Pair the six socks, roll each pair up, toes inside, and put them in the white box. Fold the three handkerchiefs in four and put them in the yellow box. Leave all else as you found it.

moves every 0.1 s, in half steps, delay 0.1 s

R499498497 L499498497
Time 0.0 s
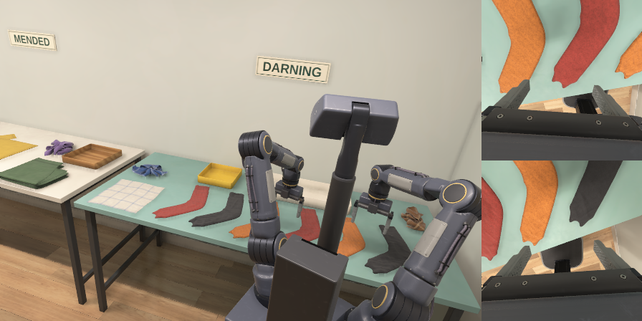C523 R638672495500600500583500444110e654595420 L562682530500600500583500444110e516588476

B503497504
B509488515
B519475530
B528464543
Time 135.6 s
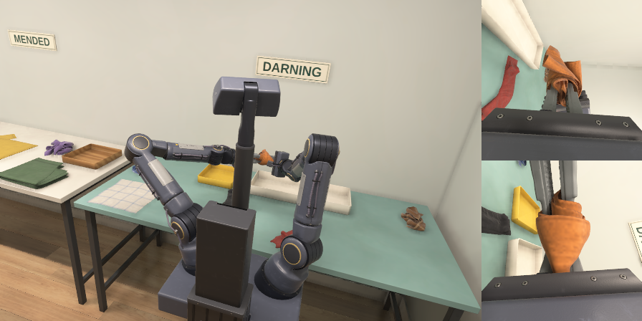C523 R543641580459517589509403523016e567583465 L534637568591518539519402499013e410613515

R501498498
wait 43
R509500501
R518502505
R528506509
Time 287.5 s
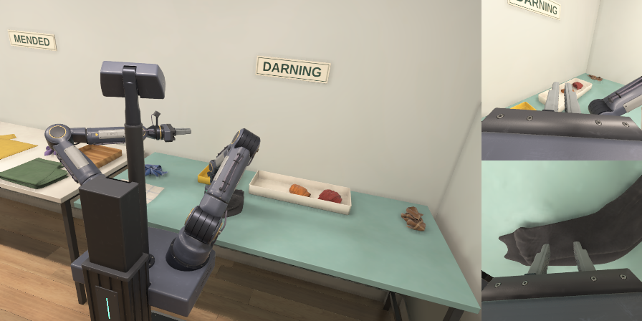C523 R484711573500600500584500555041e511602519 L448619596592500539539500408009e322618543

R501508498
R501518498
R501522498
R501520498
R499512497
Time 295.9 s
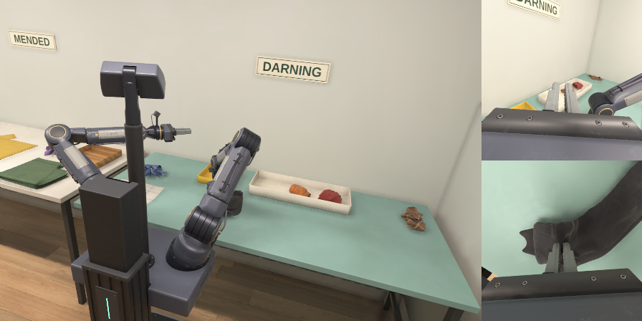C523 R487704576502600502581497559005e511600516 L448619596592500539539500408009e322618543

R527444527507488497505
R527446527507490497500
R524446525505490496500
R523442527506488494500
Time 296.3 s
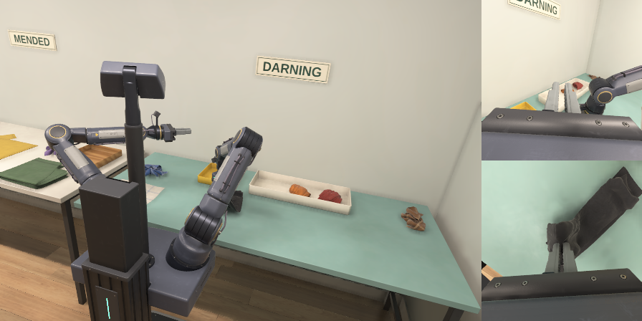C523 R492693582503600507576493564004e512598512 L448619596592500539539500408009e322618543

R519440526509484497500
R515442524512482496500
R512440525514480497500
R510438525514478497500
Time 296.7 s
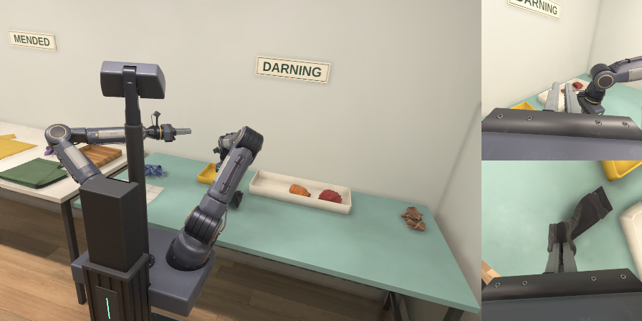C523 R496680587505599515568486572004e512596508 L448619596592500539539500408009e322618543

R507438526514478497500
R506438528514478497500
R504438527514480497500
R502438525514480497500
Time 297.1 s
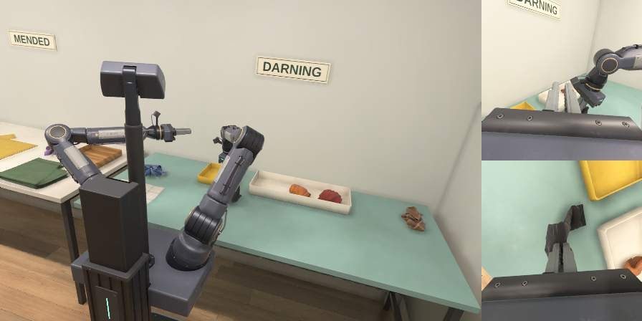C523 R497668593504597524555478580004e513595504 L448619596592500539539500408009e322618543

R500436526514478497500
R498438525514480497500
R496438521514480497500
R492436519514480497500
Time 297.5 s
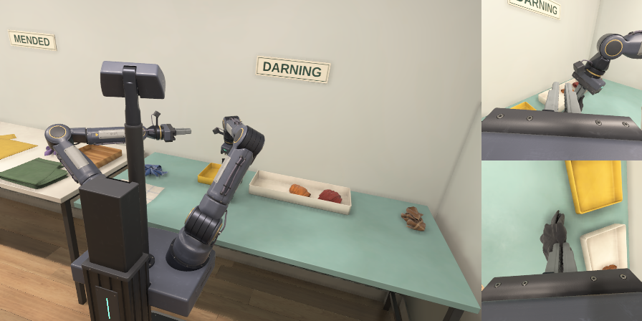C523 R497655599501594534543468585004e513594502 L448619596592500539539500408009e322618543

R489434517514478497500
R486434515514478497500
R484434513515478495500
R482436512515480495500
